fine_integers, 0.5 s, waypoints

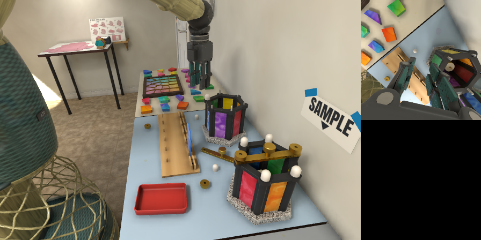R 791 32 187, 0 -1 -100, 61 -80 1, 36. Camera 650 -689 480, 7 84 -53, 99 -11 -5
79142,3217,18652,29708,10026,26,3552

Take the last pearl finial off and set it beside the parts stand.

80703,-2293,20400,27401,15296,-85,3553
